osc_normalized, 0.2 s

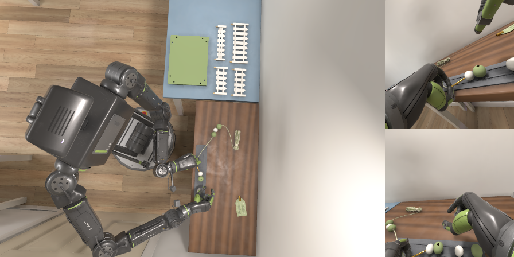R 568 -41 111, 2 78 -62, 95 19 27, 12, tips 15 28 124, 15 66 125, 6 43 74, -10 40 66, -21 39 59. L 459 48 11, 35 26 -90, -60 -68 -43, 0, tips 19 -39 106, 19 -51 108, 7 -45 63, -10 -43 56, -22 -42 50. Base. Camera 415 82 1263, -5 10 -99, 89 46 0

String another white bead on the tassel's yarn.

[0.000, 0.000, 0.000, 0.000, 0.000, 0.000, 0.75, 0.000, 0.000, 0.000, 0.000, 0.000, 0.000, 0.000, 0.000, 0.000, 0.000, 0.000, 0.000, 0.000, 0.000, 0.000, 0.034, -0.024, -0.002, 0.000, 0.000, 0.000, 1.00, 0.000, 0.000, 0.000, 0.000, 0.000, 0.000, 0.000, 0.000, 0.000, 0.000, 0.000, 0.000, 0.000, 0.000, 0.000, 0.000, 0.000, 0.000]
